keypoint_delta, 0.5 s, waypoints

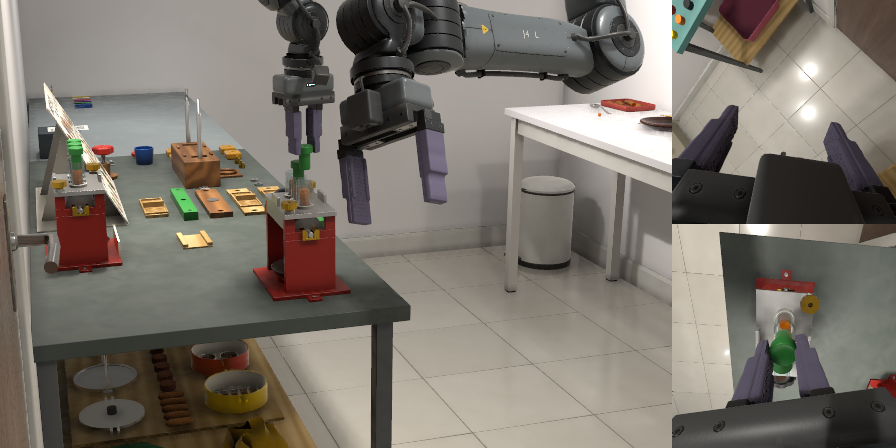R -56 334 1691, 0 100 0, -85 0 -52, 26. L 62 264 1030, 9 88 -46, -72 38 58, 94. Base. Camera 593, 0 27 96, 100 0 0

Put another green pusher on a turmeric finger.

R499510501478500486522500513 L499500500 B500500500
